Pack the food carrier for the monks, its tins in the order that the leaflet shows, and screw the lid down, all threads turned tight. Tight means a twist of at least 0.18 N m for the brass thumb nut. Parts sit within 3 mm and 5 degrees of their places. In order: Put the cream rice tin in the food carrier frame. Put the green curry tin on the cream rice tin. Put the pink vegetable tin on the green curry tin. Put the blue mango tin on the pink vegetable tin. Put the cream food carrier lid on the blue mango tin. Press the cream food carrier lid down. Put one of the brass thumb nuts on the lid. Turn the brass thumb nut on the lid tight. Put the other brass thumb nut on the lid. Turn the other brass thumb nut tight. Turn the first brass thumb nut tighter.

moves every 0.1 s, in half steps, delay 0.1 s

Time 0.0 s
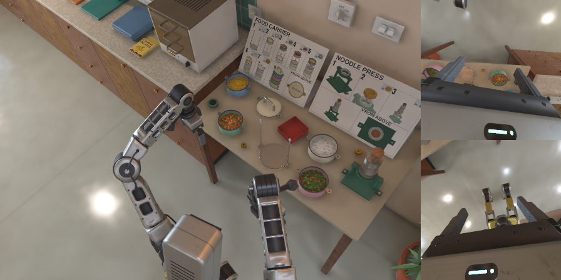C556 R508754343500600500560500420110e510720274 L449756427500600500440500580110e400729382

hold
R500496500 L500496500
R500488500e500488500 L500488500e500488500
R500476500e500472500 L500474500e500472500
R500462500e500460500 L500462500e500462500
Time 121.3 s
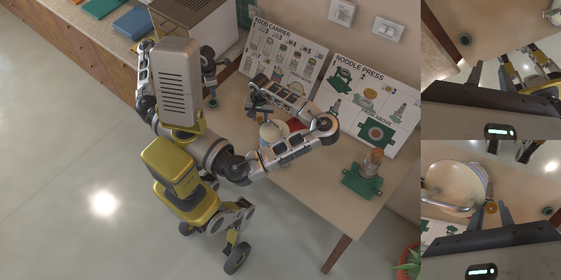C556 R513783455500600500403500525033e559726400 L465779495500600500516500401036e402739527

hold
hold
R500500500500506500500
R500500500500526500500
R500500500500548500500
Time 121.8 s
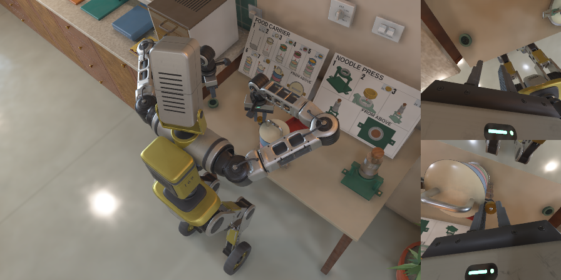C556 R513783455500600500403500526023e559726400 L465779495500600500516500401036e402739527

R500500500500558500500
R500500500500558500500
R500500500500544500500
R502500500500530500500
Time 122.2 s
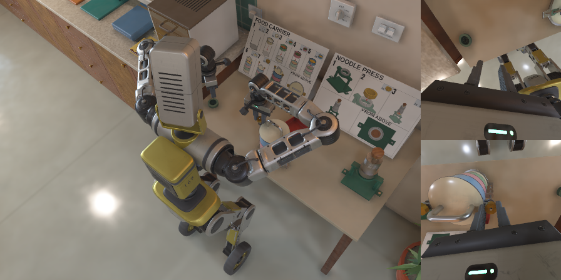C556 R513783455500600500420500561023e559724400 L465779495500600500516500401036e402739527

R502498500500524500500
R502498500500522500500
R502498500500520500500
R500498500500524498500
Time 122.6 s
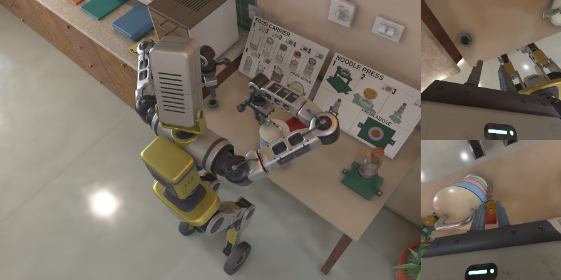C556 R513783455500600500433500575023e559724399 L465779495500600500516500401036e402739527

R500498500500538498500e496486499
R500498500500552500500
R500498498500560500500
R500498498500558500500
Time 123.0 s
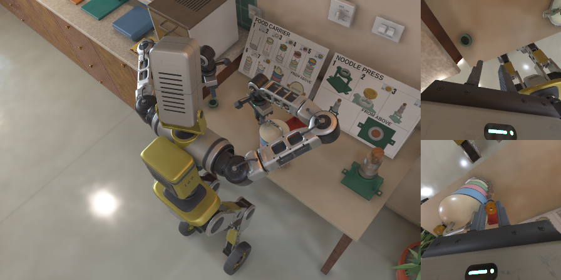C556 R513783455500600500455500589023e558722399 L465779495500600500516500401036e402739527

R500498498500538500500
hold
hold
hold
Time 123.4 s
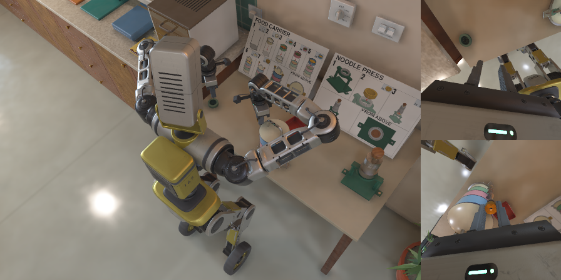C556 R513783455500600500480500598023e558721399 L465779495500600500516500401036e402739527

R500498498500502500510
R500498498500502500507
hold
R500500500
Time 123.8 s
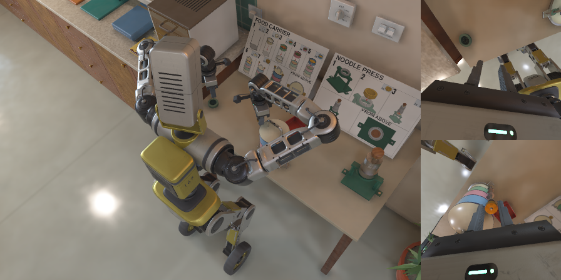C556 R513782455500600500481500598030e558721399 L465779495500600500516500401036e402739527

R500488500
R500464500
R505434507500502500500
R512412516500506500500e483460495
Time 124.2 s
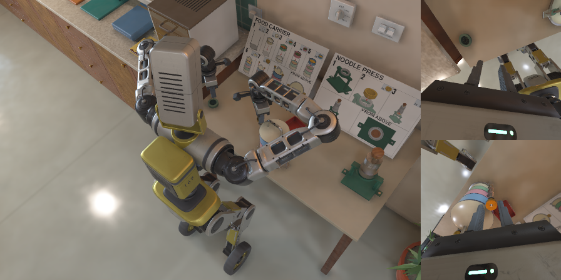C556 R513779455500600500482500598030e557719398 L465779495500600500516500401036e402739527

R525420532498512500530
R545448551498522500500
R550480558500524500500
R543502551500520500500
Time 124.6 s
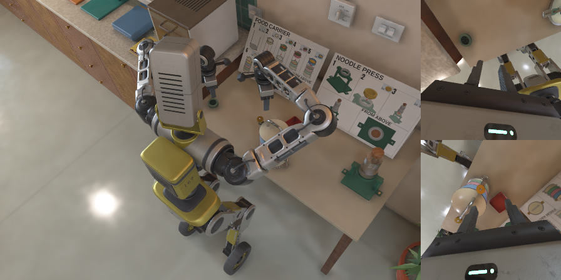C556 R518763462500600500491500600060e554713400 L465779495500600500516500401036e402739527

R532512539500516500500
R527514533500514500500
R533518537502516498500
R543528551502522498500
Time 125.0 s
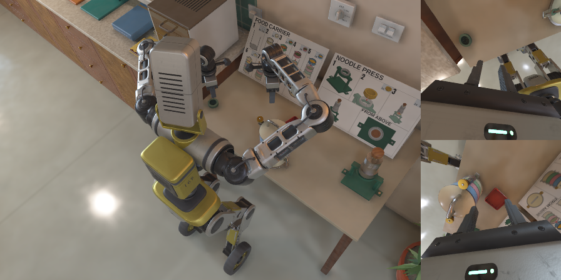C556 R527765472500600499506501600060e553715405 L465779495500600500516500401036e402739527

R544538555500524500500
R539544549500520500500
R529544535500514498500
R517542521502508498500
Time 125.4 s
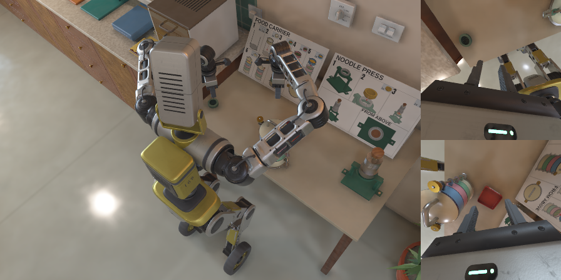C556 R535773483500600499521501598060e551719412 L465779495500600500516500401036e402739527

R509532509502504500500
hold
R500502500
hold
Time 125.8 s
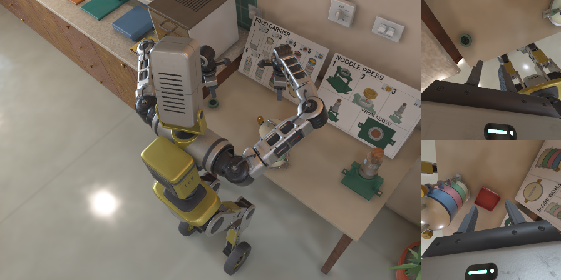C556 R537779485500600500524500597060e552722414 L465779495500600500516500401036e402739527

hold
R500500500
hold
hold
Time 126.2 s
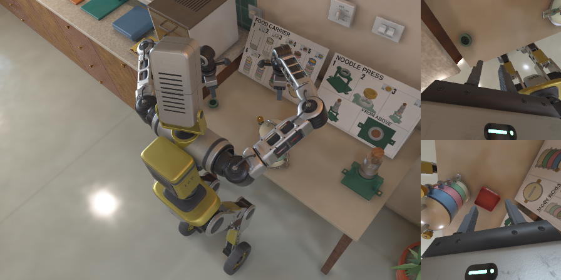C556 R537779485500600500524500597060e552722414 L465779495500600500516500401036e402739527

hold
hold
hold
hold
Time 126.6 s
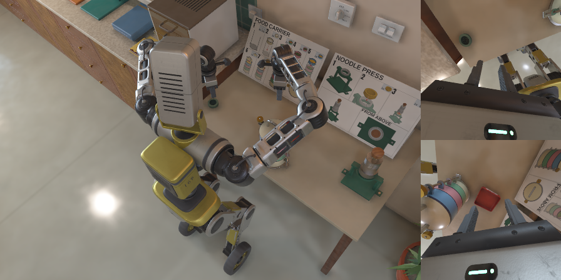C556 R537779485500600500524500597060e552722414 L465779495500600500516500401036e402739527

done
